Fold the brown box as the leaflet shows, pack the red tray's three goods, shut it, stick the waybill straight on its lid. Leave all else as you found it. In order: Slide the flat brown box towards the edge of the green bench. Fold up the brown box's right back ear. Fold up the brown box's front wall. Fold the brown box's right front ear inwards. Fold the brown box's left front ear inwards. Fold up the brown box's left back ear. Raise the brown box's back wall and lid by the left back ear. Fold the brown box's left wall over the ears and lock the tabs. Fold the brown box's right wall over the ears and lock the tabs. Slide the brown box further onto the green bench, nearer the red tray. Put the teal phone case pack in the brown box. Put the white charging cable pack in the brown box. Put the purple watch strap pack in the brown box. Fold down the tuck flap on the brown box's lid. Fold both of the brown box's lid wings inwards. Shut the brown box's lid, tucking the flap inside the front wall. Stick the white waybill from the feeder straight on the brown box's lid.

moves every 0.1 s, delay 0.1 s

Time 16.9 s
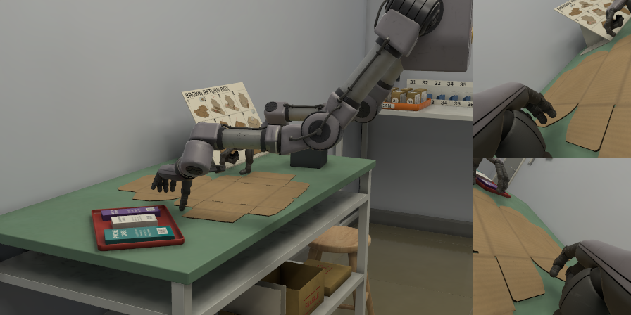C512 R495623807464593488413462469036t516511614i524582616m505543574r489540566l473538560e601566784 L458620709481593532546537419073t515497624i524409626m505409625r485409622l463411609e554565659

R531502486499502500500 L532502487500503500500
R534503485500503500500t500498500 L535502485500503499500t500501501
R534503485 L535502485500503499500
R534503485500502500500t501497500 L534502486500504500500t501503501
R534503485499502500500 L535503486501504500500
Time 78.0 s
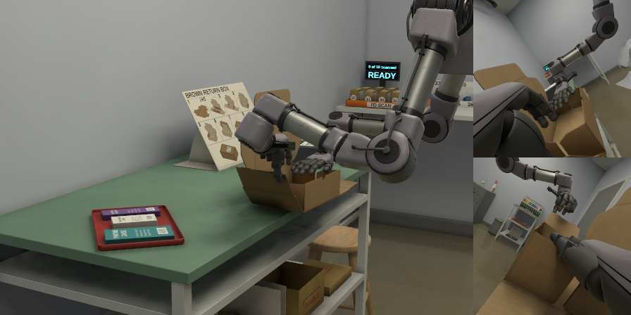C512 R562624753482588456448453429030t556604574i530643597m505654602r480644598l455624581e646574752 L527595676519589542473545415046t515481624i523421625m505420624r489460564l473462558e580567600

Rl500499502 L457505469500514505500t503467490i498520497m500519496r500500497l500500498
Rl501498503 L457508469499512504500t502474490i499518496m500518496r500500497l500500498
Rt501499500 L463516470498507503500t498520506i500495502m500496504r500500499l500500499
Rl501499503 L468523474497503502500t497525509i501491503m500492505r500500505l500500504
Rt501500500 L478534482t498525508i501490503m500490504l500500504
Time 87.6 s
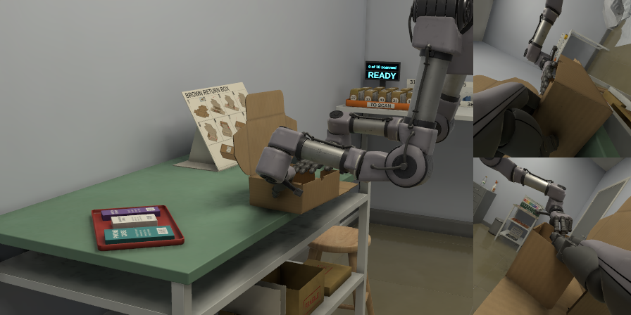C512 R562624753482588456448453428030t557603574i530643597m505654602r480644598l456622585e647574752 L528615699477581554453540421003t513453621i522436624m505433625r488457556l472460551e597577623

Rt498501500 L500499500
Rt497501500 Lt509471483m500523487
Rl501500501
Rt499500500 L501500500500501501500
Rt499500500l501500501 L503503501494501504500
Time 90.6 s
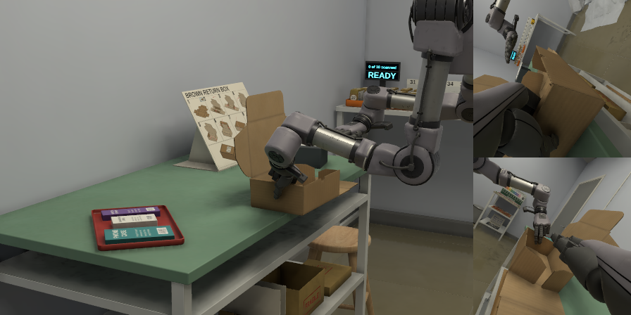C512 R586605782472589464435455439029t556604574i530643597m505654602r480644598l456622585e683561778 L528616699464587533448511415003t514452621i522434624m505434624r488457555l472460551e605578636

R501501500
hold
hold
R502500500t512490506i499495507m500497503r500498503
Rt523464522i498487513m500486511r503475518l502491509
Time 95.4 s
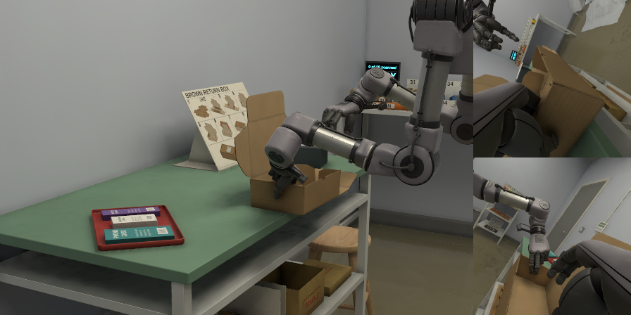C512 R572589754475591467438459433059t515510625i524584626m505583626r489540566l473538560e669574757 L528616699464587533448511415003t513452621i522434624m505433624r488457555l472460551e605578636

R494529540509488497500t500511500i499490500m500489500
R496529532508490497500t500511500i499489500
R497531524506493497500t500509500i499495500m500494500
R498535513505496497500t500503500i499495500m500494500
R499536502t500503500i500496500
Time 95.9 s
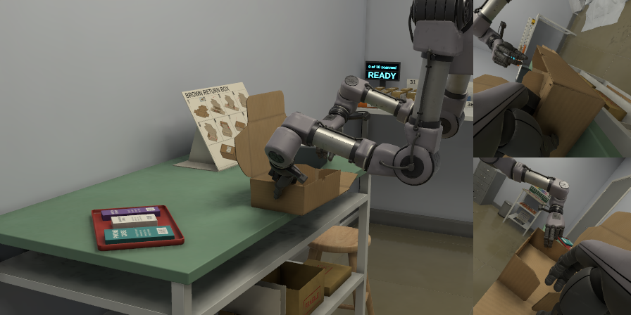C512 R569605770484595474448470420032t515524625i523571626m505570626r489540566l473538560e656572762 L528616699464587533448511415003t513452621i522434624m505434624r488457555l472460551e605578636

R497530493503500499500t500504499i500496499m500497499r500500499l500500499
R495521489502500499500t501518496i499490498m500492497r500500497l500500498
R492510485t500501500i500499500m500499500r500500499l500500499
R491503482t501507498i500496499m500496499r500500499l500500499
R489500479t499492502i500504501m500504502r500500502l500500501
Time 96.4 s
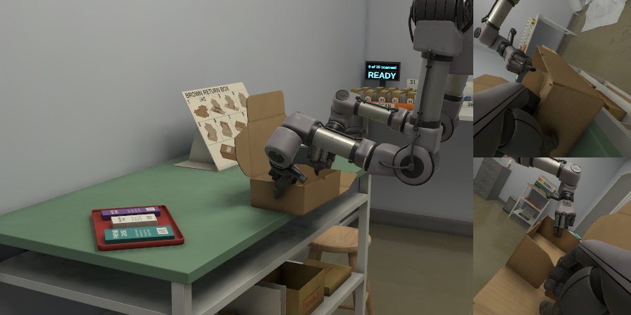C512 R565614764485596477448472419018t515532623i522565625m505564625r489540565l473538559e650575753 L528616699464587533448511415003t513452621i522434624m505433624r488457555l472460551e605578636

R489500480m500503501
R489500480
R490500483
R498499495
R508499509
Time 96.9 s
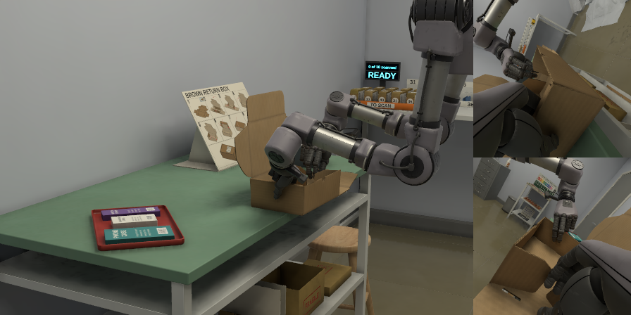C512 R560614755485596477448472419025t515527625i522567625m505567625r489540566l473538559e645576745 L528616699464587534448511415003t513452621i522434624m505433624r488457555l472460551e605578636

R514498518
R514496519i500501500
R514486517498500501500t500498500i500502500m500501500
R516475515497500502500t500499500i500501500
R519470518496500503500t500497500i500502500m500503500
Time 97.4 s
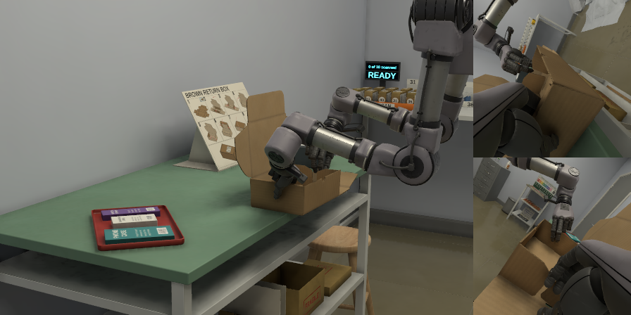C512 R566608764484595475448470420028t515525625i522568625m505568626r489540566l473538559e653574755 L528616699464587534448511415003t513452621i522434624m505433624r488457555l472460551e605578636

R523472522495500503500t500499500i500501500m500501500
R527481530495500503500t501498500i500502500m500502500
R531492536495500502500i500501500
R533498539496500502500i500501500
R530499537497500502500t500499500
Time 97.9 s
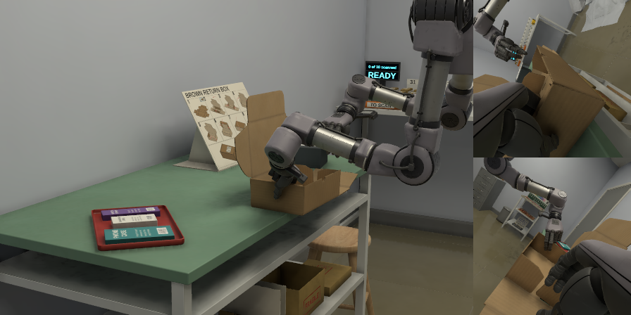C512 R579600779479592468450462423032t515523625i523570626m505570626r489540566l473538559e669565776 L528616699464587534448511415003t513452621i522434624m505433624r488457555l472460551e605578636

R520500524498500502500
R509500510
hold
hold
R507508496497506499500t500499500i500501500m500501500
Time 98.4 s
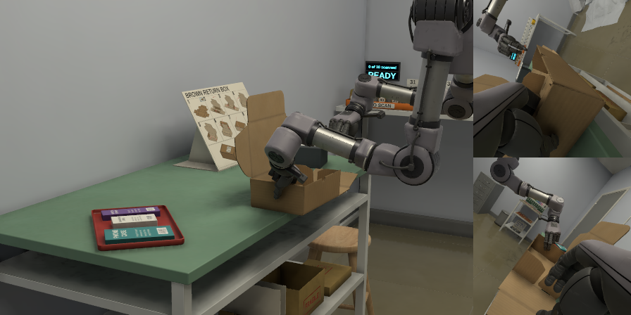C512 R583599785477591466451459423033t515523625i523571626m505571626r489540566l473538559e673561782 L528616699464587534448511415003t513452621i522434624m505433624r488457555l472460551e605578636

R512517493495512498500
R515523491495514498500t500496500i500504500m500504500
R511524492496512499500t500499500i500501500m500501500
R507527493497508500500t500496500i500503500m500503500
R503530494498504500500t500494500i501506500m500506500
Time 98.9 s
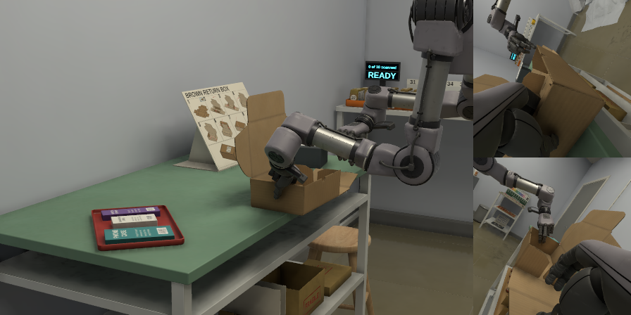C512 R588610782473589464436455438038t515520625i523573626m505573626r489540566l473538559e683562777 L528616699464587534448511415003t513452621i522434624m505433624r488457555l472460551e605578636

R500528493t500491500i501509500m500509500
R497521491t500490500i501510500m500510500
R493512487
R491501484
R492489484
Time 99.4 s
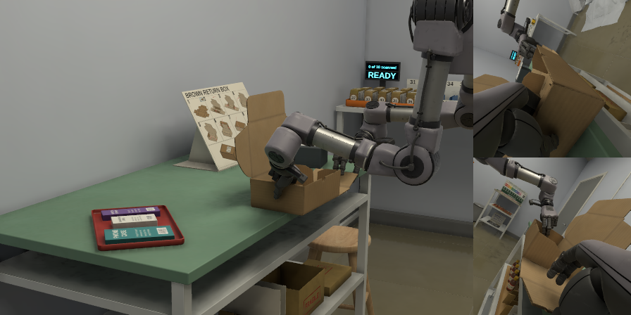C512 R585618776472589463436455439061t515509625i524585626m505585626r489540566l473538559e678567770 L528616699464587534448511415003t513452621i522434624m505433624r488457555l472460551e605578636

R494480487
R495472489
R494467489
R493465487
R490464483
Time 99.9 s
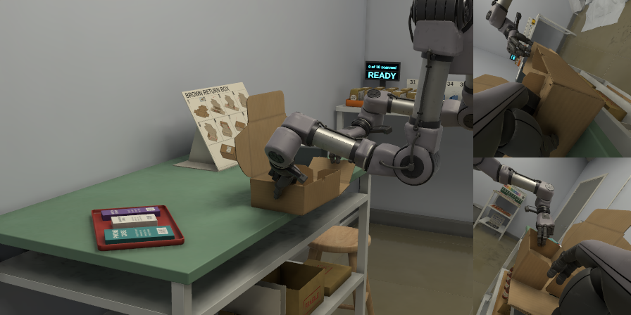C512 R581604769472589464435455438062t515508625i524585626m505585626r489540566l473538559e681567769 L528616699464587534448511415003t513452621i522434624m505433624r488457555l472460551e605578636

R488466478
R486469474
R484474472
R483478472
R484483472
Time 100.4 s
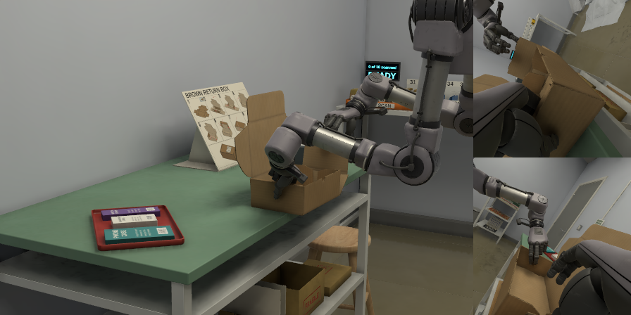C512 R573589756472589464435455438063t515507625i524585626m505585626r489540566l473538559e674572760 L528616699464587534448511415003t513452621i522434624m505433624r488457555l472460551e605578636

R485488473t500502500
R491494483
Rt500503499
R502500500
hold
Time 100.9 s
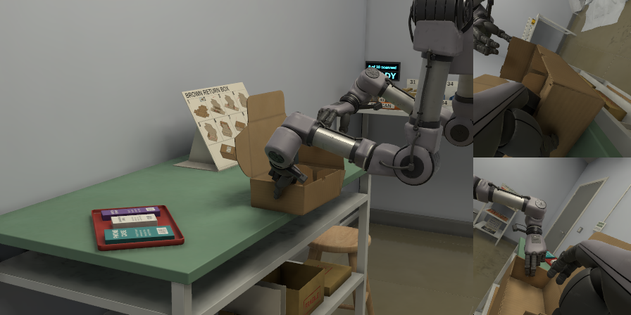C512 R569586749472589464435455438062t515508624i524585626m505585626r489540566l473538559e666576750 L528616699464587534448511415003t513452621i522434624m505433624r488457555l472460551e605578636

R503502503t501502500
R512509517
R522517533t501503501i500499500
R527523541500499500500m500499500
R525524542500497501500m500498500
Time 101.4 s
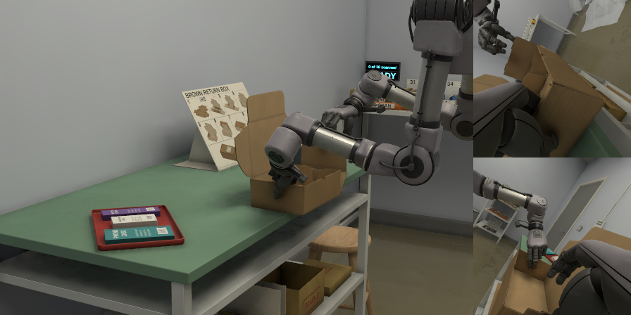C512 R575591760473589464436455438060t515510624i524585626m505585626r489540566l473538559e676570764 L528616699464587534448511415003t513452621i522434624m505433624r488457555l472460551e605578636

R522517545502492502500t500501500i500496500m500495500
R520507549504487502500t499500500i499494500m500495500
R517504551504486502500i500496500m500495500
R516509550504489501500i500495500m500494500
R513517545503494499500i500495500m500494500
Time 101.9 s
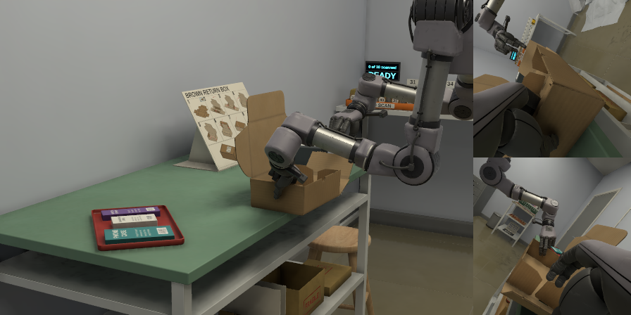C512 R584597785476590463450456425053t515511625i523579626m505578626r489540566l473538559e675559783 L528616699464587534448511415003t513452621i522434624m505433624r488457555l472460551e605578636

R511525538503498498500i500495500m500494500
R506537523i499494500m500495500
R502545508t501506500i500497500m500497499r500500499
R494532489502500498500t501522497i499491498m500492497r500500497l500500498
R489513480t500502500i500503500m500504500r500500499l500499500
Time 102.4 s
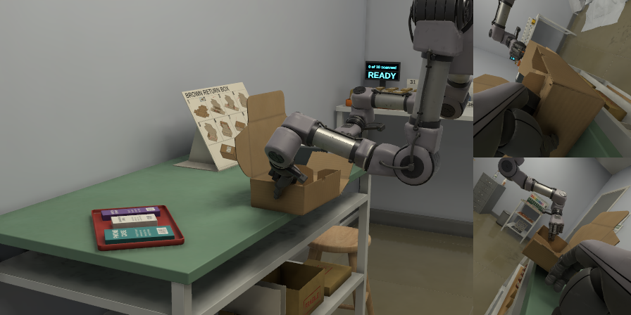C512 R585614794478591465451459423037t515518624i523570625m505569624r489540565l473538559e665562781 L528616699464587533448511415003t513452621i522434624m505433624r488457555l472460551e605578636

R488501478503500498500t499500500r500500501l500500501
R490497481503500498500t500498500i500505500m500506501l500500501
R492489485503501498500t500502500i500502500m500502500
R495481489504501498500t501500500i500501500m500501500
R495476489504500497500t500494500i501505500m500505500
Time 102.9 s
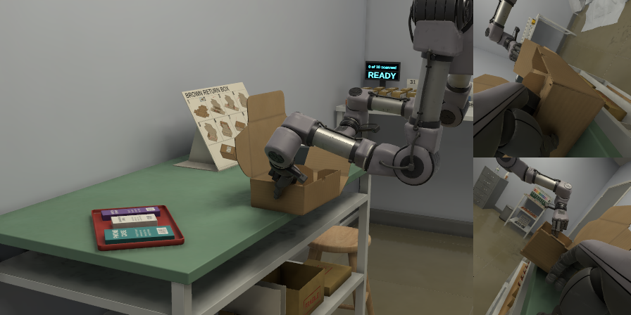C512 R580610785481594471449465421039t515520624i523575625m505574625r489540566l473537560e665566775 L528616699464587534448511415003t513452621i522434624m505433624r488457555l472460551e605578636

R492474486504500497500t500497500i500501500m500502500
R489473481504500497500t500496500i500504500m500505500
R489475478503500497500i500501500m500503500
R487478476503500498500t500495500i500505500m500507500
R485483475502500499500t500499500i500501500m500503500
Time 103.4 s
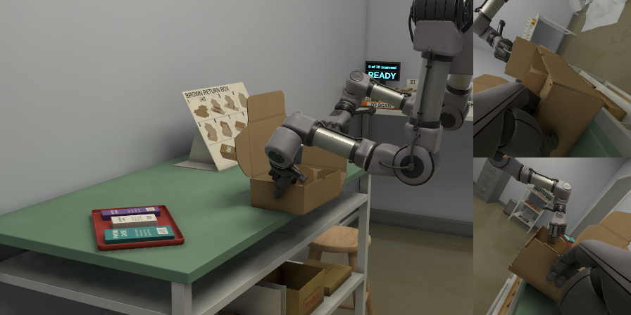C512 R575598776485596477448473419050t515514624i523579625m505580625r489540566l473537560e662569770 L528616699464587533448511415003t513452621i522434624m505433624r488457555l472460551e605578636

R484487473t500496500i500504500m500506500
R486492476t500494500i501506500m500509500
R492496485t500490500i501509500m500513500
Ri501508500m500513499
Rm500509499
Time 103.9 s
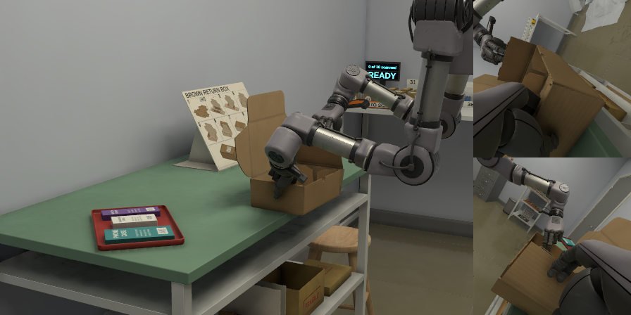C512 R569593766486596478448474419071t515505624i524589625m505593625r489540566l473537560e654572761 L528616699464587533448511415003t513452621i522434624m505433624r488457555l472460551e605578636

R502501500
Rm500502500
R499501496m500500501
R493501486499499500500m500498501
R489504478497499501500m500497500
